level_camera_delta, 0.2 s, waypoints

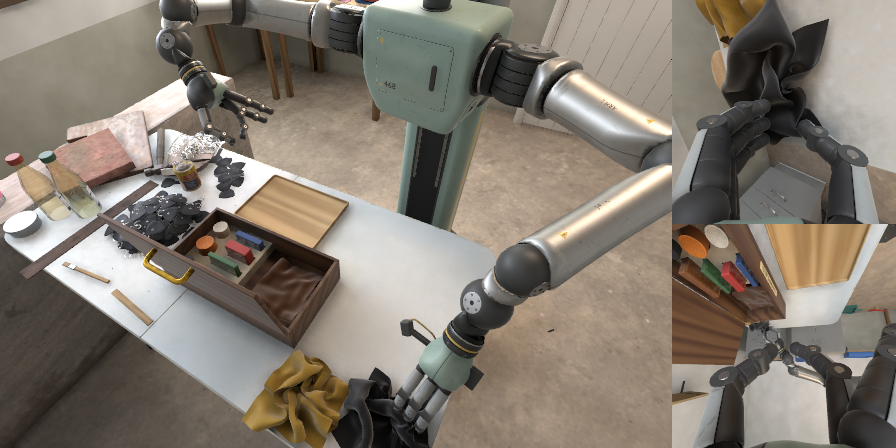R -255 468 710, 52 67 -54, 67 7 74, 13, tips 0 -16 145, 23 103 129, 0 14 147, -23 103 129. L 112 691 184, -42 81 -41, 58 58 57, 32, tips 0 25 145, 23 -24 146, 0 -24 147, -23 -24 147. Base. Camera 729, -3 74 67, 100 4 0

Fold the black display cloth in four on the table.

R500500500500500500501t500500500i500500500m500500500r500500500 L498500497500500500499t500500500i500500500m500500500r500500500
